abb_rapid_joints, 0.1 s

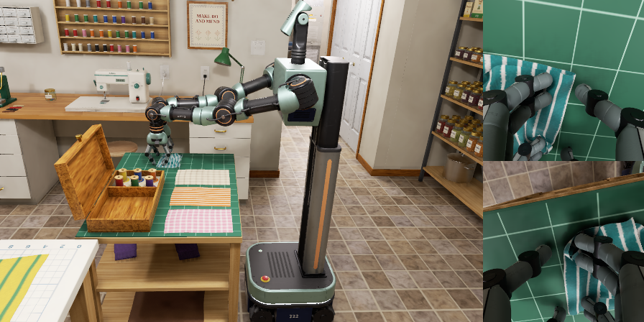R joints 64 -17 26 -6 -91 -156, 664 -48 880, 0 2 -100, -99 14 1, 24, tips 0 -21 145, 12 20 146, -12 20 146. L joints 65 -17 24 -6 -89 -160, 668 52 879, 0 -2 -100, 100 8 0, 24, tips 0 21 146, 12 -20 147, -12 -20 147. Torso joints 699. Base. Camera 413 1663 1582, -7 -92 -40, -100 6 3
T_ROB_R: MoveAbsJ [63.8,-17.5,26.4,-6.5,-90.8,-156.5], vmax, fine, tool0;
T_ROB_R: g_MoveTo 24.1;
T_ROB_R: Set_thumb [0.0,-21.3,145.4];
T_ROB_R: Set_index [11.5,19.8,146.3];
T_ROB_R: Set_middle [-11.5,20.1,146.3];
T_ROB_L: MoveAbsJ [65.2,-16.9,23.5,-5.9,-89.3,-160.1], vmax, fine, tool0;
T_ROB_L: g_MoveTo 23.8;
T_ROB_L: Set_thumb [0.0,21.1,145.5];
T_ROB_L: Set_index [11.5,-19.7,146.9];
T_ROB_L: Set_middle [-11.5,-19.9,147.0];
Set_torso [699.3];
Set_base [0.0,0.0,0.0];

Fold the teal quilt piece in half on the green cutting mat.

T_ROB_R: g_MoveTo 24.3;
T_ROB_R: Set_thumb [0.0,-21.5,145.7];
T_ROB_R: Set_index [11.5,20.1,146.3];
T_ROB_R: Set_middle [-11.5,20.1,146.4];
T_ROB_L: MoveAbsJ [65.5,-16.9,23.2,-5.8,-89.2,-160.0], vmax, fine, tool0;
T_ROB_L: Set_thumb [0.0,21.4,145.6];
T_ROB_L: Set_index [11.5,-19.6,147.0];
T_ROB_L: Set_middle [-11.5,-19.8,147.1];
